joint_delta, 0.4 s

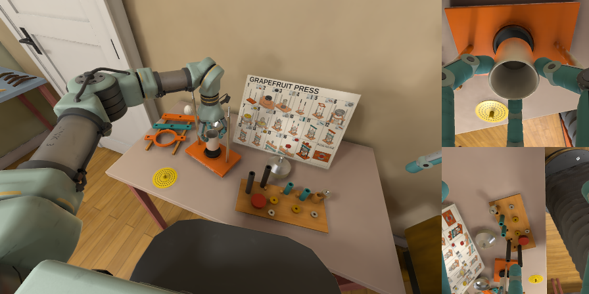R joints 125 73 -93 121 -121 144 46, 333 -371 340, 0 0 -100, -64 77 0, 142, tips 0 -82 147, 71 41 147, -71 41 147. L joints 91 26 -95 77 -121 103 -71, 587 148 132, 1 -1 -100, 0 -100 1, 48, tips 0 31 146, 30 -17 146, -27 -16 146. Torso joints 325. Base. Camera 104 14 599, 67 14 -73, 20 -98 0

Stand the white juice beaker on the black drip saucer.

L495502500499499496500485t500487496i484510494m516509494 B500500500
